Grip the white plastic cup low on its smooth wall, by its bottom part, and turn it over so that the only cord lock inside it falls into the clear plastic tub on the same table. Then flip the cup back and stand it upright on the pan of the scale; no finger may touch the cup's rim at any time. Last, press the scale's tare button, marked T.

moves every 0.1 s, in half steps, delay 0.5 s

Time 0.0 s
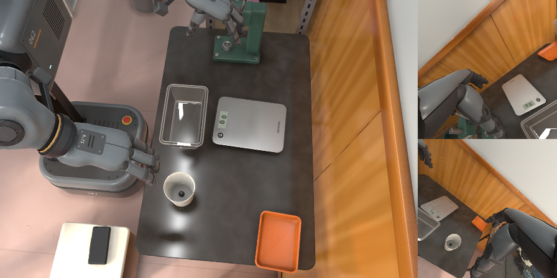C567 R458653304500600500600500491096t517487622i529606624m506607625r482607621e371665282 L500674392500600500400500509096t517513622i529394623m506393625r482393621e454652478

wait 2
Rr501490501
Rr504458495
Rr505437468
Rr503450449
Rr501479455
hold
Rr500500492
hold
R504514496504500500500t500502500i500499500m500499500
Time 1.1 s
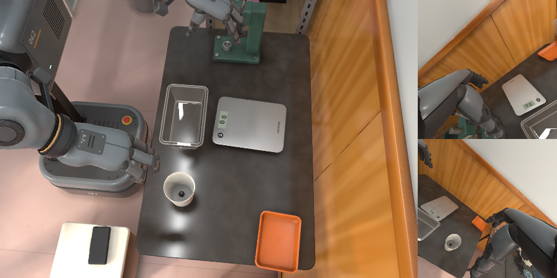C567 R458653304500600500600500491096t517487622i529606624m506607625r485576620e371665282 L500674392500600500400500509096t517513622i529394623m506393625r482393621e454652478

R509538489510500501500t500509503i500495502m500495501r500500498
R515566479520500499500t500503501i500498501m500497500r500501500 L500500500
R524590472530500496500r500500501
R526604470536500495500r500500501
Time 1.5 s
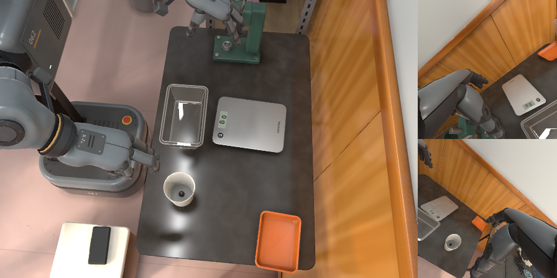C567 R458653304500600500600500491096t517487622i529606624m506607625r487540568e371665282 L500674392500600500400500509096t517513622i529394623m506393625r482393621e454652478

R524608468540500495500
R522608469542500497500e481584515
R522608469544500497500e483576519
R522610471544502495500e486578525
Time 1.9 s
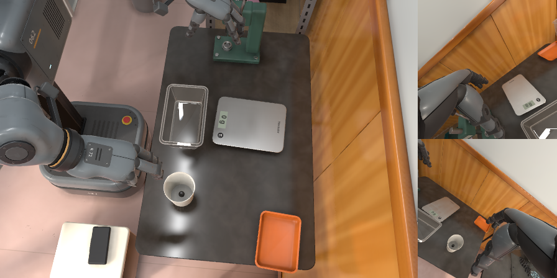C567 R459658302500600505600501491095t517492623i529603624m506604625r487540566e370672281 L500674393500600500400500509096t517513622i529394623m506393625r482393621e454652478

R522612473544502495500e496574528
R522612475544500495500
R522612477544500495500
R519614479544502497500
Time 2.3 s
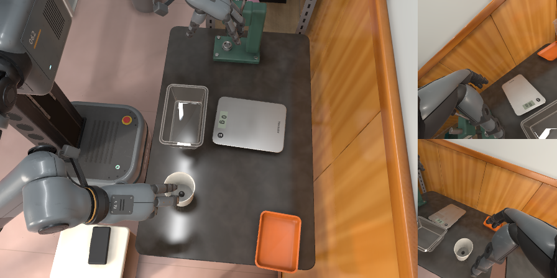C567 R465681296503594533600500491096t517490623i529603625m506604625r487540567e367693283 L500674392500600500400500509096t517513622i529394623m506393625r482393621e454652478

R517612483544502497500
R515604493538502497500
R512590503528500496500
R510572507518500497500
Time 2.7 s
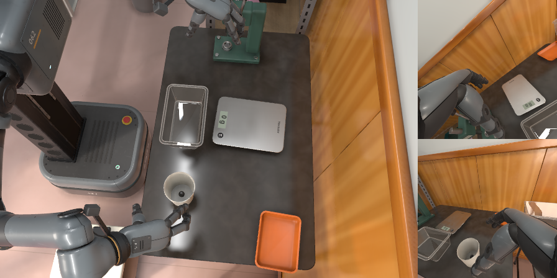C567 R469705291506577563600500490096t517490623i529603625m506604625r487540567e366709289 L500674392500600500400500509096t517513622i529394623m506393625r482393621e454652478

R505550510
R501528508
R500510504
hold
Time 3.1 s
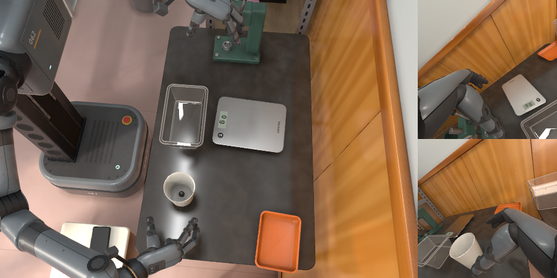C567 R474731287509549587599500489096t517490623i529603625m506604625r487540567e372721296 L500674392500600500400500509096t517513622i529394623m506393625r482393621e454652478

hold
R500500504
R500508524
R503518548
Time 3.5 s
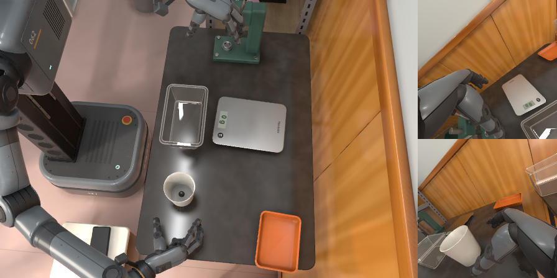C567 R475743289510541591599500489096t517490623i529603625m506604625r487540567e375725300 L500674392500600500400500509096t517513622i529394623m506393625r482393621e454652478

R504524564
R505526571500502500500
R506520565e477516518
R504514556t500504501i500498500m500497500
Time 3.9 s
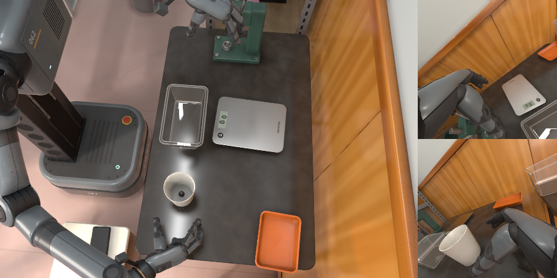C567 R475743290510541591599500489096t517490623i529603625m506604625r487540567e374726300 L500674392500600500400500509096t517513622i529394623m506393625r482393621e454652478

R503508540t500510501i499493500m500492500
R502506526t500513501i499490500m500488500
R501502512t500511500i499492499m500488500
R500500504t500508499i499492499m500490500
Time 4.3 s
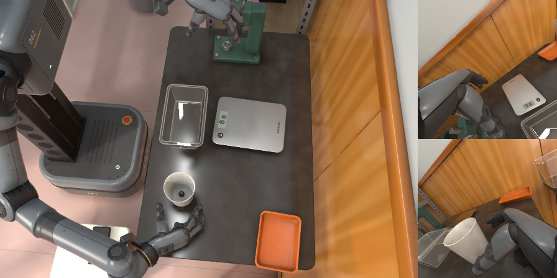C567 R476748302510542590599500489096t517490623i529603625m506604625r487540567e370730305 L500674392500600500400500509096t517513622i529394623m506393625r482393621e454652478

Rt500497500i500502500m500495500
Rt500501500i500501500m500500499
Rt501507500i500499500m500499499r500500498
Rt501513500i500495500m500498500r500500497
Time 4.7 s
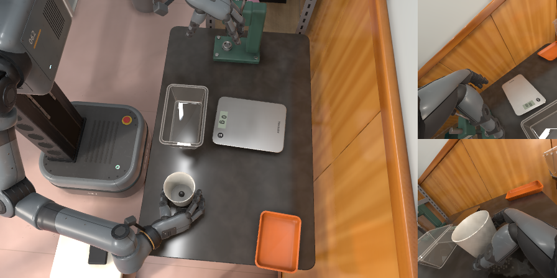C567 R477751311511542590599500488079t517500624i528594626m506596625r487540567e367732307 L500674392500600500400500509096t517513622i529394623m506393625r482393621e454652478

Rm500496500r500500497
Rt500510500i500494500m500493500r500500497
Ri500493500r500500497
Rt500510500r500500497
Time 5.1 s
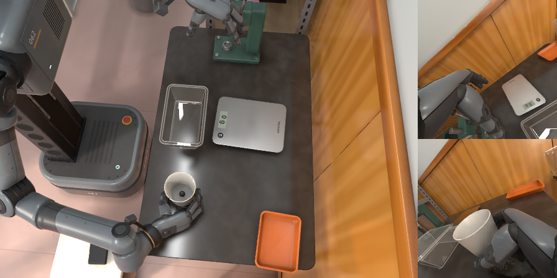C567 R477751312511542590599500488072t517502624i528592625m506588624r487540567e367732307 L500674392500600500400500509096t517513622i529394623m506393625r482393621e454652478

Rr500500497
hold
R500498500r500501497
R500486502
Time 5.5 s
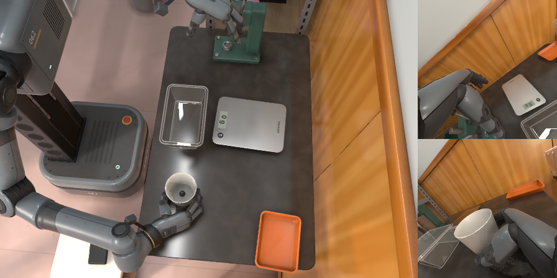C567 R477751312511542590599500488067t517506624i528591625m506589624r487540564e367732307 L500674392500600500400500509096t517513622i529394623m506393625r482393621e454652478

R502470504
R503452510500496502500t501510500i500496501r500501499
R509436521500492502500
R517426543500484500500
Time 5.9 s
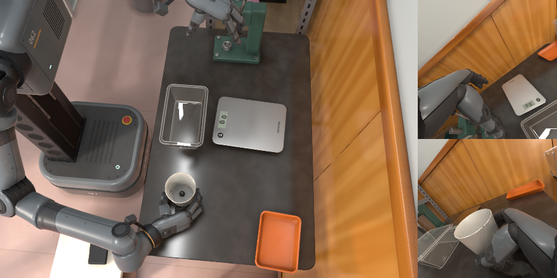C567 R477751312511542590599500488066t516506624i527589625m506588624r487540559e367732307 L500674392500600500400500509096t517513622i529394623m506393625r482393621e454652478

R526420566500476500500
R532428582500470498500
R536442591498470496500
R535454597493466485500
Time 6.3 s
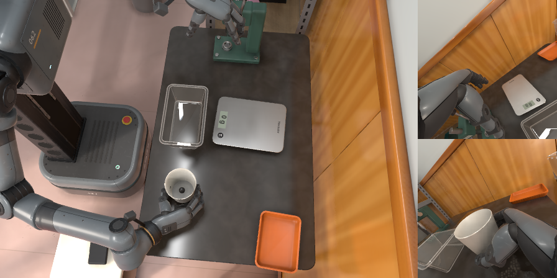C567 R478743313508542590600501490066t516506624i527589625m506588624r487542557e367731306 L500674392500600500400500509096t517513622i529394623m506393625r482393621e454652478

R535462603486462473500
R535470603482462465500
R535476599483464461500
R535480603485466461500
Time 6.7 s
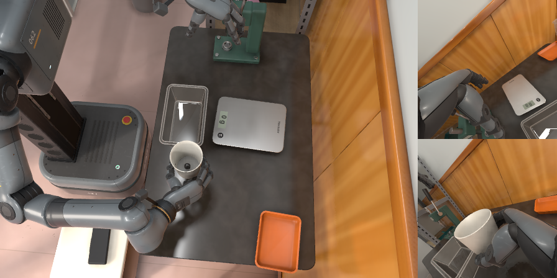C567 R483727328492542590600500509066t516506624i527589625m506588624r487542557e376728302 L500674392500600500400500509096t517513622i529394623m506393625r482393621e454652478

R533484605487468461500
R526492584492476471500
R518496561495486482500
R508500531499494492500
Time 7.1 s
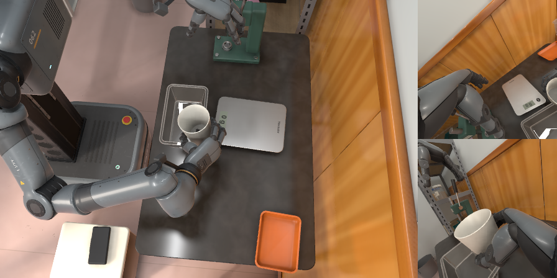C567 R491720350477555581591483537066t516506624i527589625m506588624r487542557e394726305 L500674392500600500400500509096t517513622i529394623m506393625r482393621e454651478

hold
R500500500
R500500498500502500500
hold
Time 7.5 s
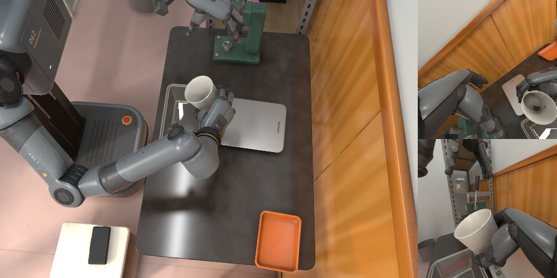C567 R498718370476567570574466558066t516506624i527589625m506588624r487542557e409724312 L500674393500600500400500509096t517513622i529394623m506393625r482393621e454651478

R500498500500500498500
R500498500497496488500
R498498500494492476500
R496496502489486459500
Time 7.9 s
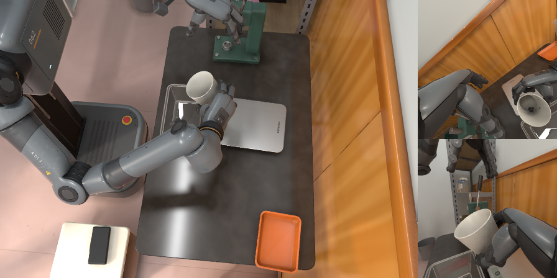C567 R499718372476568570573465559066t516506624i527589625m506588624r487542557e411724314 L500674392500600500400500509096t517513622i529394623m506393625r482393621e454652478

R494496504485482449500
R494496502486480445500
R494496502486480445500
R494498502486480445500
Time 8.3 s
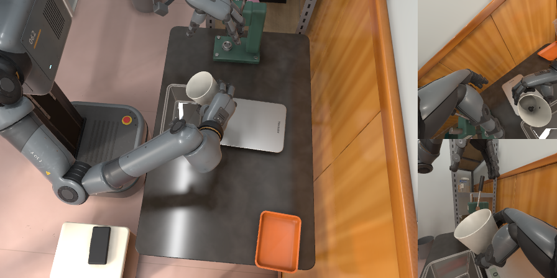C567 R499718372479570568569461561066t516506624i527589625m506588624r487542557e411724314 L500674392500600500400500509096t517513622i529394623m506393625r482393621e454652478

R494498502486480445500
R492500501488480447500
R490500501490482447500
R488500503491482449500
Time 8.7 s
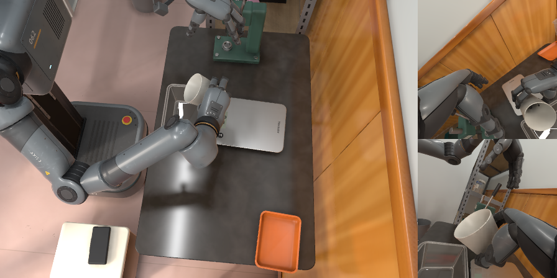C567 R498718372500581559543447573066t516506624i527589625m506588624r487542557e410725314 L500674392500600500400500509096t517513622i529394623m506393625r482393621e454652478

R486502503493484451500
R482502503495484452500
R480502501495486454500
R478500500495488454500
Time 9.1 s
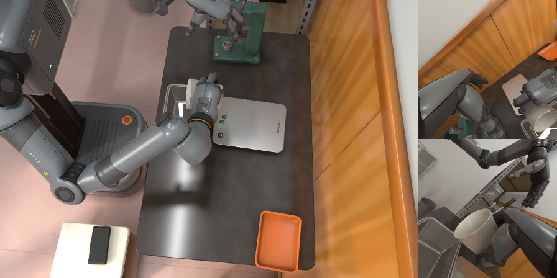C567 R498717372523582552512444582066t516506624i527589625m506588624r487542557e408727314 L500674392500600500400500509096t517513622i529394623m506393625r482393621e454652478

R476500500495488452500
R476502500495488450500t502510500i500495500r500501500
R476502498496488448500
R474502496496488448500
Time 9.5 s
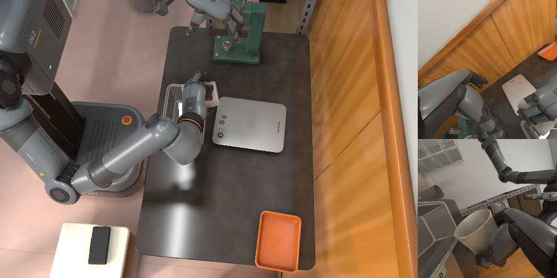C567 R495717373549570552478452585066t517506624i527589625m506588624r487542557e403730315 L500674392500600500400500509096t517513622i529394623m506393625r482393621e454652478

R474502492494488445500
R476504492492488441500
R483504491490490443500
R488504493491492451500
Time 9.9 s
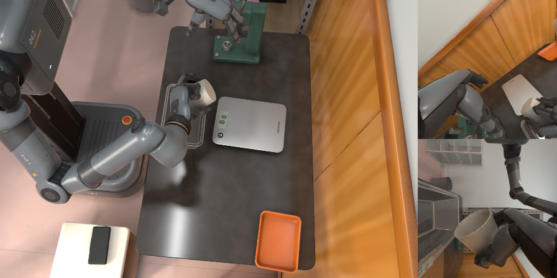C567 R491717373567550555456468584065t517506624i527589625m506588624r486543557e395735317 L500674392500600500400500509096t517513622i529394623m506393625r482393621e454652478

R494504494493494461500
R498502498495498480500
hold
R500500500498500500500t499510500
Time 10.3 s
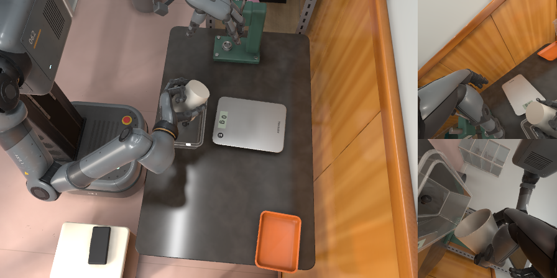C567 R486717371578523559441496580065t518506624i527589625m506588624r486543557e386739319 L500674392500600500400500509096t517513622i529394623m506393625r482393621e454652478

hold
R500500500500500500500
R500498500502500502500
R508496501503504514500
